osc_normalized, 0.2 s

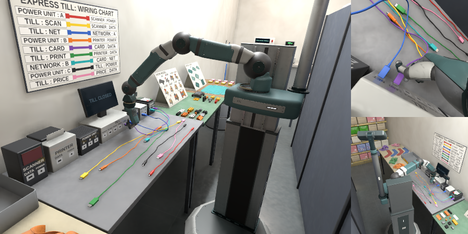R 243 -607 840, 3 -61 -79, -3 79 -61, 0, tips 63 57 105, 20 39 114, 5 37 70. Base. Camera 1053 212 1343, -79 -49 -36, -54 84 5

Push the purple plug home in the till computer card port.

[-0.035, 0.064, 0.003, 0.011, 0.004, -0.001, 1.00, -0.006, -0.002, 0.003, 0.000, 0.000, 0.000, 0.000, 0.000, 0.000, 0.000, 0.000, 0.000]
